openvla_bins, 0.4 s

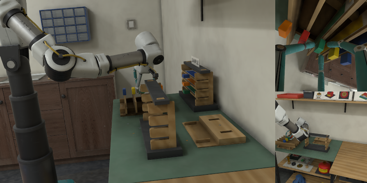R 18 -16 1286, -6 61 79, -99 5 -12, 36, tips 0 -24 199, 21 12 199, -21 12 199. Base. Camera 1215, -8 -96 -26

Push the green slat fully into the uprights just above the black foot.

128 128 128 128 128 128 52 128 128 128 128 128 128 128 128 128 128 128 128
